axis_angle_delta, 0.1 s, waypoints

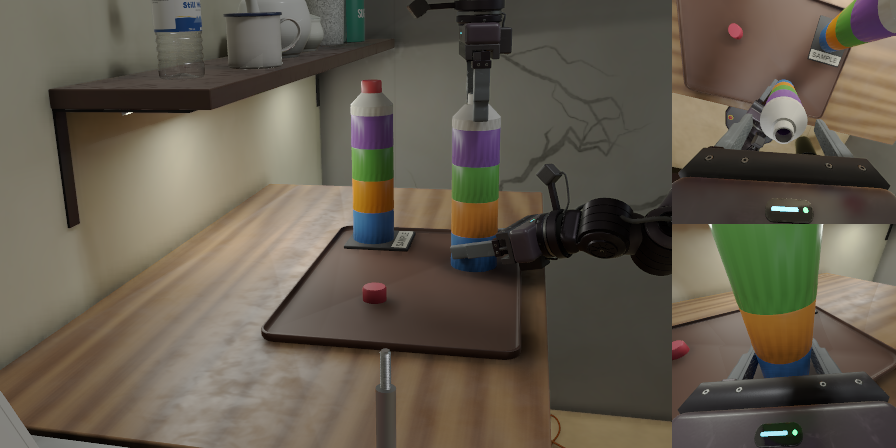R 498 59 35, 96 6 -28, 6 -100 0, 68. L 494 59 245, 0 0 -100, 58 -81 0, 89. Base. Camera -54 1026 393, 62 -73 -28, -77 -64 -3

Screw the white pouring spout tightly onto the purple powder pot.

right position: -0.1 0.0 0.0; rotation: 0.85 0.22 0.48 0.6; gripper: 5.9
left position: 0.4 2.7 3.6; rotation: 0.00 -0.01 1.00 5.0; gripper: 6.4
base: 0.0 0.0 0.0
